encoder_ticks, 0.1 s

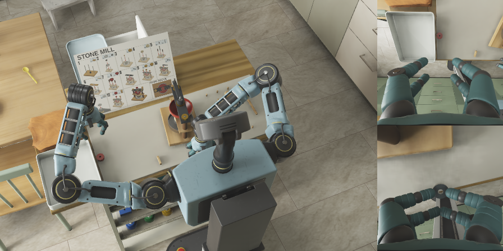R joints 105 22 -116 127 -92 66 26, 302 -41 30, 0 0 -100, -25 -97 0, 15, tips 19 -15 109, 19 16 110, -19 6 107, -19 -6 107. L joints 125 73 -94 104 -72 115 -55, 401 358 300, 0 0 -100, 0 -100 0, 44, tips 18 30 131, 19 -30 131, -19 -30 131, -19 30 131. Torso joints 715. Base. Camera -532 362 1649, 51 -21 -83, -37 -93 1
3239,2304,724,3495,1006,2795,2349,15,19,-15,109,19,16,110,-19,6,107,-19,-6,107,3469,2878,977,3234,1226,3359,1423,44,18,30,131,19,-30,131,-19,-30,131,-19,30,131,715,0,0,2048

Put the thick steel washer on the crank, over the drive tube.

3256,2314,745,3502,1037,2812,2339,0,19,-10,106,19,8,105,-19,2,104,-19,-2,104,3469,2878,977,3233,1226,3359,1423,44,18,30,131,19,-30,131,-19,-30,131,-19,30,131,715,0,0,2048
